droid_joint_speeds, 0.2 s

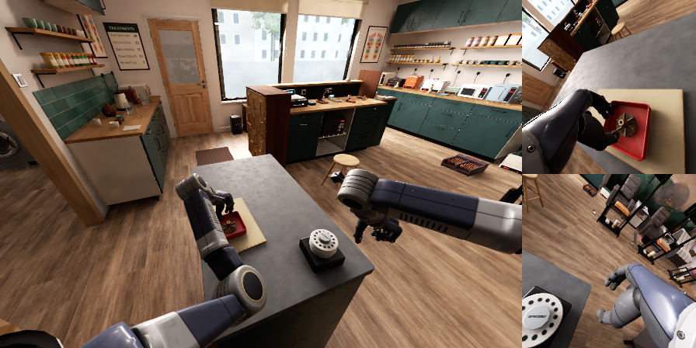R joints 34 106 -99 94 74 -100 122, 519 -229 1048, 0 0 -100, 42 -91 1, 46, tips 15 16 124, 23 77 126, 6 77 125, -10 40 66, -22 39 60. L joints -24 57 59 80 -21 -86 -49, 613 247 960, 0 0 -100, -97 23 0, 30, tips 15 -25 124, 24 -69 126, 6 -69 125, -10 -40 66, -21 -40 59. Torso joints 607. Base. Camera 123 15 1489, 83 15 -54, 17 -98 0

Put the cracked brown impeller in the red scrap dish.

[0.00, 0.00, 0.00, 0.00, 0.00, 0.00, 0.00, 0.51, 0.000, 0.000, 0.000, 0.000, 0.000, 0.000, 0.000, 0.000, 0.000, 0.000, 0.000, 0.000, 0.000, 0.000, 0.000, -0.04, 0.09, -0.08, 0.59, -0.08, -0.61, -0.13, 0.69, 0.000, 0.000, 0.000, 0.000, 0.000, 0.000, 0.000, 0.000, 0.000, 0.000, 0.000, 0.000, -0.002, 0.005, 0.004, 0.002, 0.000, 0.000, 0.00]
